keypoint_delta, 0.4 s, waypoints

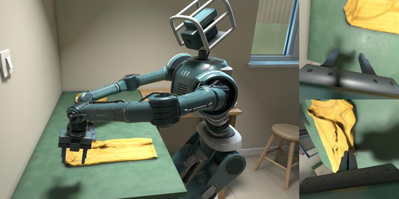R -259 585 1092, 29 77 -57, -33 64 69, 3. L -267 522 803, -19 97 15, 97 16 21, 58. Base. Camera 616, 1 33 95, 100 -3 0

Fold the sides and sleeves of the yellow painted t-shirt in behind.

R501491492496504503494508511 L500500500 B500500500
